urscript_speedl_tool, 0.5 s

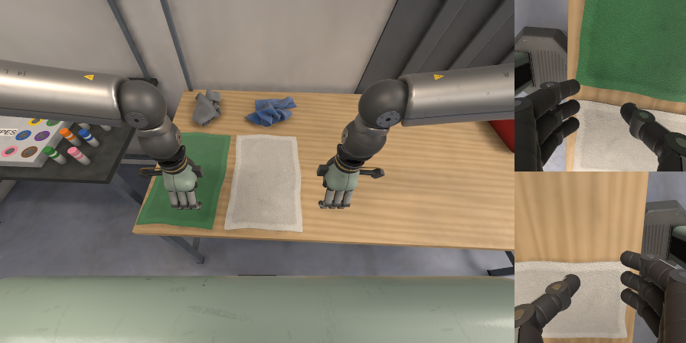R 204 538 272, 0 100 0, 0 0 -100, 42, tips 0 -30 145, 23 29 146, 0 29 146, -23 29 147. L -186 538 269, 0 100 -1, 0 1 100, 42, tips 0 31 145, 23 -29 146, 0 -29 147, -23 -30 147. Base. Head 0 57. Camera 1499, 0 84 54, 100 0 0

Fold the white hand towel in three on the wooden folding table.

speedl(in_tool([-0.104, 0.016, 0.088, 0.01, 0.00, 0.05]), a=5) # right
rq_move(170) # right
set_thumb([0.000, 0.000, 0.000]) # right
set_index([0.000, 0.000, 0.000]) # right
set_middle([0.000, 0.000, 0.000]) # right
set_ring([0.000, 0.000, 0.000]) # right
speedl(in_tool([-0.149, -0.005, 0.088, 0.00, 0.00, 0.05]), a=5) # left
rq_move(169) # left
set_thumb([0.000, 0.000, 0.000]) # left
set_index([0.000, 0.000, 0.000]) # left
set_middle([0.000, 0.000, 0.000]) # left
set_ring([0.000, 0.000, 0.000]) # left
set_base([0.000, 0.000, 0.000])
set_head([0.00, 0.00])
